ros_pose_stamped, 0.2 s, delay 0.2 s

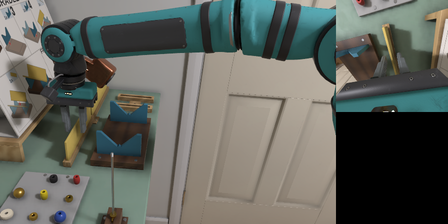R 800 -312 866, -1 0 -100, 99 -11 -1, 29. Camera 645 333 1283, -11 -87 -49, -99 8 8
pose: {position: {x: 0.8001, y: -0.3120, z: 0.8663}, orientation: {x: -0.745, y: -0.667, z: 0.002, w: 0.003}}
gripper: {position: 0.0285}

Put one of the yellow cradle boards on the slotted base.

pose: {position: {x: 0.8004, y: -0.3123, z: 0.8547}, orientation: {x: -0.745, y: -0.667, z: 0.002, w: 0.002}}
